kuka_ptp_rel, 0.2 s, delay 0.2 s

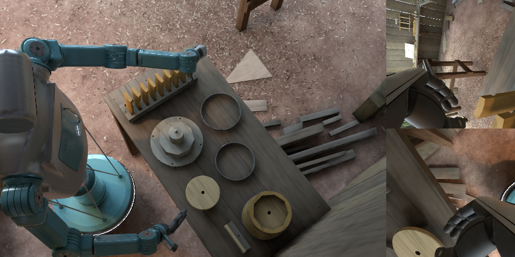R joints 8 22 -3 82 57 -58 124, 506 -251 74, 71 69 -16, -11 -11 -99, 28, tips 15 25 124, 21 68 126, 4 68 125. L joints 56 18 -33 55 -12 -93 26, 584 401 214, -36 50 -79, -86 -50 7, 22, tips 15 -28 124, 21 -65 125, 4 -65 125. Torso joints 427. Base. Camera 498 -487 1683, 4 35 -94, 100 -8 2

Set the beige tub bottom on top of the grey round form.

R: PTP_REL {A1 2.87, A2 -1.96, A3 -1.26, A4 -3.84, A5 -1.30, A6 1.24, A7 -0.39}
R: GRIP(27.8)
